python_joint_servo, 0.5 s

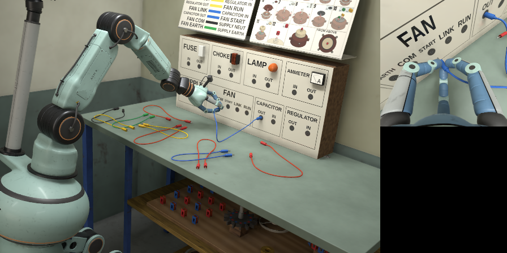R joints -1 17 105 -117 28 -91, 654 -93 96, 78 -40 -47, -62 -47 -62, 8, tips 0 -12 144, 10 6 146, -11 6 145. Torso joints 101. Base. Camera -693 -1259 630, 67 66 -34, 72 -69 7
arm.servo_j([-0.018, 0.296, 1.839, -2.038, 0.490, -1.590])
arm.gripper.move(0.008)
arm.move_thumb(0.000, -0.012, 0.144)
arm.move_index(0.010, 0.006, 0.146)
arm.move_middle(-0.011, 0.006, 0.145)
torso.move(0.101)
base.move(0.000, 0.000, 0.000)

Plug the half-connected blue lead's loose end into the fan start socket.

arm.servo_j([-0.013, 0.335, 1.786, -2.029, 0.477, -1.603])
arm.gripper.move(0.000)
arm.move_thumb(0.000, -0.010, 0.143)
arm.move_index(-0.005, 0.002, 0.138)
arm.move_middle(0.004, 0.003, 0.137)
